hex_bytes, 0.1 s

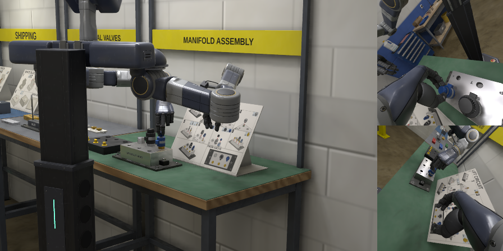R 93 372 1993, 0 100 -1, -45 0 89, 43, tips 15 18 124, 24 75 125, 6 76 125, -10 40 66, -22 39 59. L -116 431 2192, 1 100 -1, -7 1 100, 16, tips 15 -32 124, 23 -62 125, 6 -63 124, -10 -43 56, -22 -42 51. Base. Camera 571, 0 18 98, 100 0 0

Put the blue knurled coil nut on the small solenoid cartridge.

8008008008008008008F08008008008008008008008008008008008008008008007F97FC7FC7FF808935FEA800800800800800800800800800800800800800800800800800800
